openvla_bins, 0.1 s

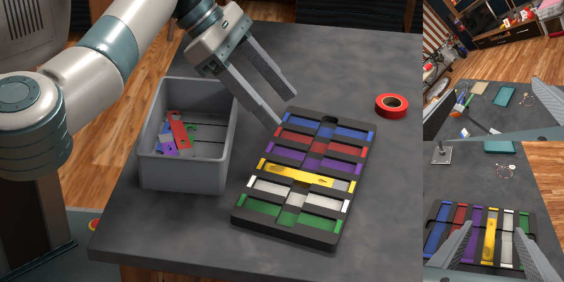R 105 -54 1007, 66 71 23, -38 59 -72, 70. L 213 -363 905, 59 72 -36, -79 61 -6, 128. Camera 738, -1 -78 -63

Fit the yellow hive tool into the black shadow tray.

128 128 128 128 128 128 140 128 128 128 128 128 128 255
